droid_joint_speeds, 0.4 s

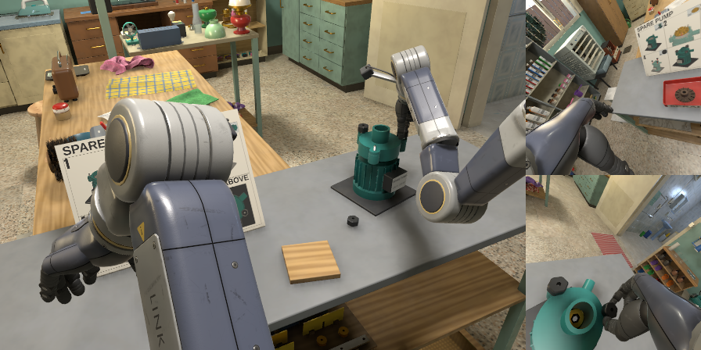R joints 20 35 30 90 -40 -89 33, 381 -578 181, 2 0 -100, -6 -100 0, 11, tips 15 29 124, 15 64 126, 6 44 63, -10 42 57, -22 42 51. L joints 50 66 -55 107 47 -99 35, 513 240 329, 0 0 -100, -100 -3 0, 96, tips 15 12 123, 21 -106 124, 4 -106 125, -13 -107 122, -28 -104 102. Torso joints 661. Base. Camera 224 432 667, 42 -73 -53, -88 -47 -4

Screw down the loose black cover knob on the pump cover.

[0.03, 0.67, 0.12, -1.08, -0.94, -0.72, 1.99, 1.00, 0.000, 0.000, 0.000, 0.000, 0.000, 0.000, 0.000, 0.000, 0.000, 0.000, 0.000, 0.000, 0.000, 0.000, 0.000, 0.00, 0.00, 0.00, 0.00, 0.00, 0.00, 0.00, 0.00, 0.000, 0.000, 0.000, 0.000, 0.000, 0.000, 0.000, 0.000, 0.000, 0.000, 0.000, 0.000, 0.000, 0.000, 0.000, 0.000, 0.000, 0.000, 0.000]
